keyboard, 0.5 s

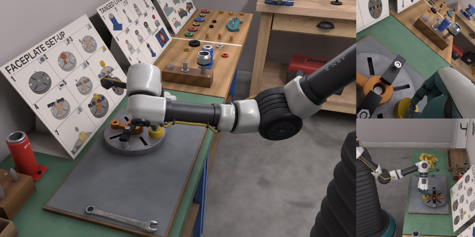R -64 557 747, 0 100 0, 26 0 96, 1, tips 15 36 124, 16 59 125, 7 45 62, -10 43 56, -22 42 51. Base. Camera 633, 0 58 81, 100 0 0

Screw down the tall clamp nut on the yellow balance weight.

> r2 w1 q33 z4 thumb -1 -17 5 index -2 15 5
